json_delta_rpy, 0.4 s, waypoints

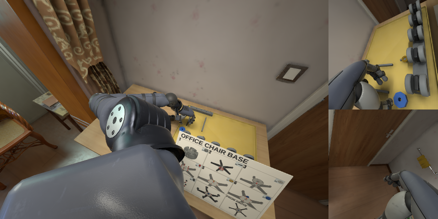R 462 -312 498, 0 0 -100, 100 0 0, 96, tips 15 -12 123, 21 106 124, 4 106 125, -13 107 122, -28 104 102. L 346 463 111, -1 1 -100, -99 15 1, 38, tips 15 -20 124, 24 -73 125, 6 -73 125, -10 -40 66, -22 -39 60. Base. Head 72 48. Camera 75 75 734, 21 63 -74, 95 -32 0

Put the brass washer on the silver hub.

{"right": {"position": {"x": 0.3, "y": -0.3, "z": -0.2}}, "left": {"position": {"x": 67.2, "y": -64.4, "z": -12.5}, "rotation": {"roll": -0.5, "pitch": -0.1, "yaw": -25.6}, "thumb": {"thumb_x": 0.1, "thumb_y": 0.0, "thumb_z": 0.0}, "index": {"index_x": 0.2, "index_y": 0.2, "index_z": 0.0}, "middle": {"middle_x": -0.7, "middle_y": -0.3, "middle_z": 0.0}, "ring": {"ring_x": 0.0, "ring_y": -0.1, "ring_z": 0.1}, "little": {"little_x": 0.2, "little_y": 0.0, "little_z": 0.0}}, "base": {"forward": 0.0, "left": 0.1, "turn_left": 0.0}}
